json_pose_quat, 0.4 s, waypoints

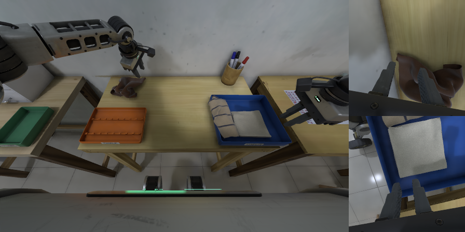R 316 -375 120, 7 9 -99, 100 -1 7, 20. L 613 169 94, 34 0 -94, -88 35 -32, 40. Base. Head 0 56. Camera 111 0 447, 56 0 -83, 0 -100 0
{"right": {"position": [0.316, -0.375, 0.120], "rotation": [0.007, -0.708, -0.704, -0.054], "gripper": 0.020}, "left": {"position": [0.613, 0.169, 0.094], "rotation": [0.142, -0.561, 0.810, -0.100], "gripper": 0.040}, "base": [0.000, 0.000, 0.000], "head": [-0.001, 0.980]}

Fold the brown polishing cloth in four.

{"left": {"position": [0.627, 0.173, 0.075], "rotation": [0.175, -0.368, 0.911, -0.068], "gripper": 0.042}, "head": [-0.003, 0.978]}
